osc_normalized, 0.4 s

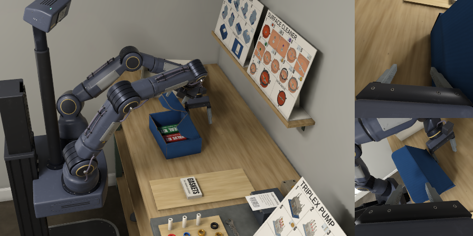R 481 -40 1132, -16 56 -81, 85 -35 -40, 61. L 637 73 906, 3 -57 -82, -100 -5 0, 90. Base. Camera -1 -1622 2102, 25 80 -54, 96 -27 4

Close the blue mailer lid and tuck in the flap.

[0.012, 0.259, -0.016, -0.469, -0.425, 0.458, -0.11, 0.000, 0.002, 0.000, 0.000, 0.000, 0.000, -0.64, 0.000, 0.000, 0.000]
